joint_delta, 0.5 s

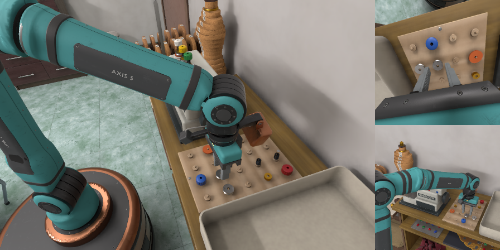R joints 37 1 113 0 66 -25, 519 -350 40, 0 0 -100, 22 98 0, 37. Camera 300 -634 530, 32 67 -67, 87 -49 -8

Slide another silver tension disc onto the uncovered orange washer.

R499506515500479501500
